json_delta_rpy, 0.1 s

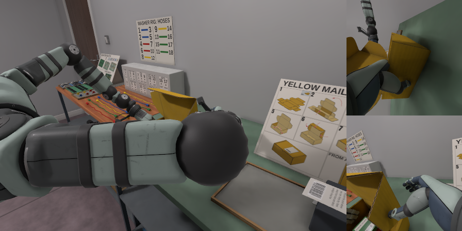R 599 -128 1010, 0 88 -47, 100 5 9, 70, tips 11 -2 104, 18 80 106, 3 81 105, -10 82 102. L 535 120 877, 43 -18 -88, -1 98 -21, 3, tips 10 -35 102, 17 -49 105, 3 -50 105, -11 -52 102. Base. Camera 109 -563 1317, 57 71 -41, 76 -65 -6

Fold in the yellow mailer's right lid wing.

{"right": {"position": {"x": 1.8, "y": 8.5, "z": 0.7}, "rotation": {"roll": 0.0, "pitch": 1.8, "yaw": 0.0}, "grip": 0.92}, "left": {"grip": 0.00}}
